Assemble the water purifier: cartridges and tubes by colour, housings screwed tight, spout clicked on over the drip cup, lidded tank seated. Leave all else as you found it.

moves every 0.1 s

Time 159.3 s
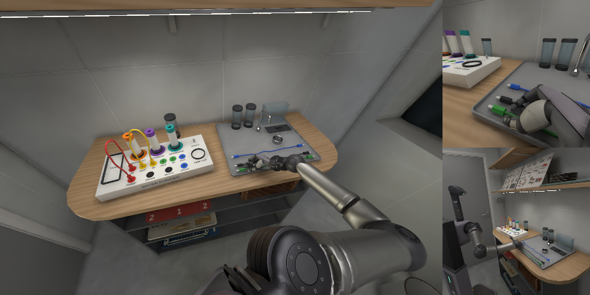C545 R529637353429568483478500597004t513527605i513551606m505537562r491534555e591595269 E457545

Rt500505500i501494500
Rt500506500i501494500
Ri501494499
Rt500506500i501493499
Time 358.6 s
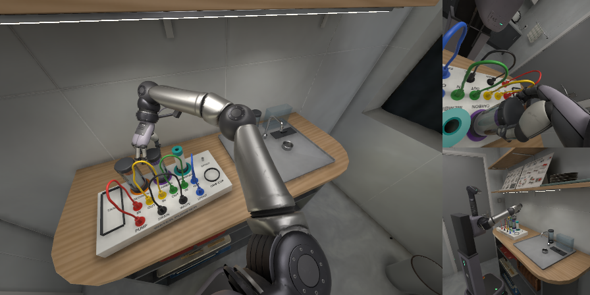C545 R440595335500600500469500405050t514509605i520571605m505571605r492534553e509554323 E457545

Rt500516499i500494500m500493500r500500498
Rt499510499i500497500m500496500r500500498
R500499498500503500500t499505500i500499500m500499500r500500498
R500499498501521500500t499504500i500501500r500500498
R500499498501543499500t499503500m501500500r500501498e543493504
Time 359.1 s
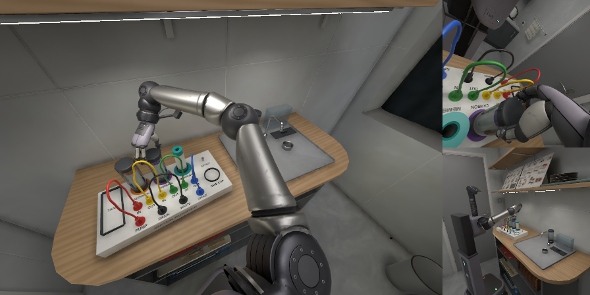C545 R440595335500600500460500408053t513506605i520572605m505572605r492534550e510553324 E457545

R500499498500562499500t500505500m500499500r500501499
R500500498500570500500t501510500i500497500m500496500
R499500498499573501500t502517499i499493500m499492499r500501499
R499500498500574501500t502518498i499491500m499490499
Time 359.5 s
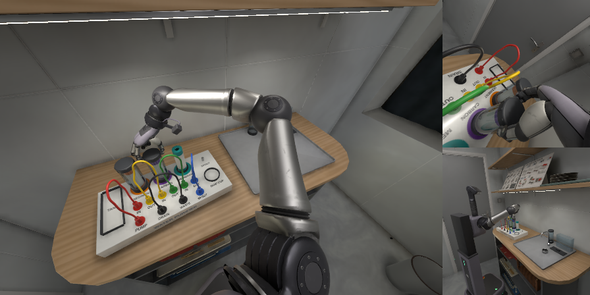C545 R440595335502600501408502461051t512509605i520572605m506573605r492535549e527548323 E457545

R499500498499573501500t502518497i499490499m499488498r500501498e523452471
R498500498499572501500t502514499i499492500m500491499
R499500498499571501500t501506500i500497500m500496500r500499500
R500500499500570501500t500499500i500501500m500501500r500499501e451424423
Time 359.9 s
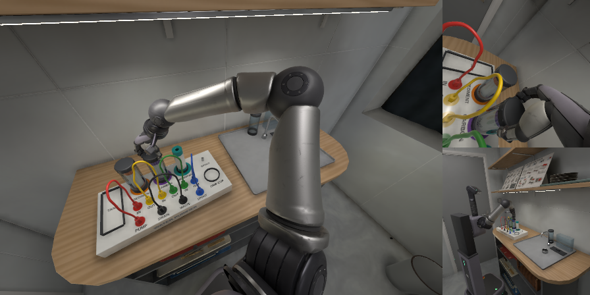C545 R439595334501600500407501538052t511508605i520572605m505573605r492535548e530530311 E457545

R501500500501554501500t501498500i500503500m500502500r500500501
R502499501501530501500t501497500i500503500m500503500
R502499501500496500500t501496500i500504500m500503500
R501500501500467500500t500495500i500504500m500503500r500499503
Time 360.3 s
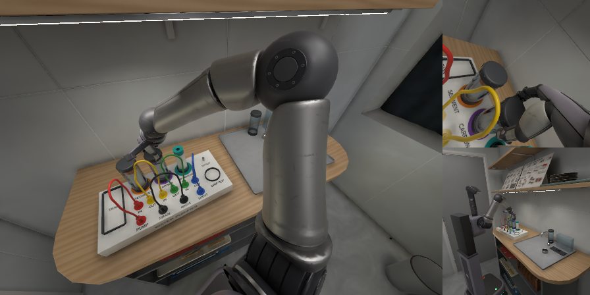C545 R440595335500600500422500563060t512505605i520576605m505578605r492536548e521517297 E457545

R500500501500448500500t500495500r500499504
R500499501501439501500i500501500m500501500r500499505
R500498501501436501500m500499500r500499504
R501498501501435501500m500499500
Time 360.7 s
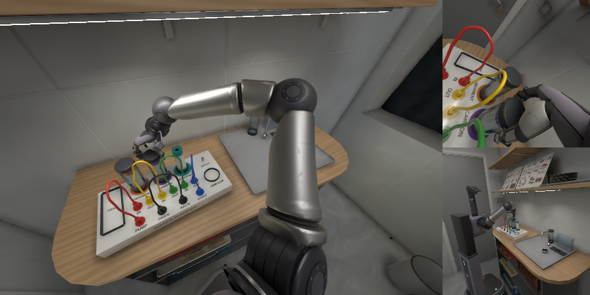C545 R439595334501600500400501503065t512501605i520578605m505579605r492534554e533537316 E457545

R501498500500435501500r500500502
R501499500500434501500i500499500m500498500
R500499499500434501500t500504500i500495500m500495500
R499499499500434501500m500495500
